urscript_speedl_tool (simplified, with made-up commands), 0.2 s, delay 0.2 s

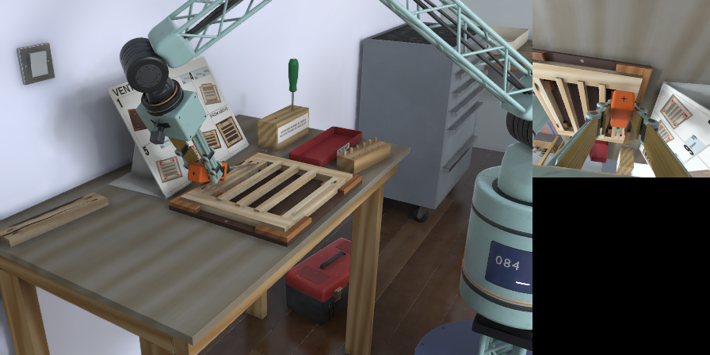R -154 538 1262, 28 86 42, -84 1 54, 41. Camera 627, 0 40 91, 100 1 0

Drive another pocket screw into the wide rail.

speedl(in_tool([-0.004, 0.000, 0.002, 0.00, 0.00, 0.00]), a=5)
rq_move(209)
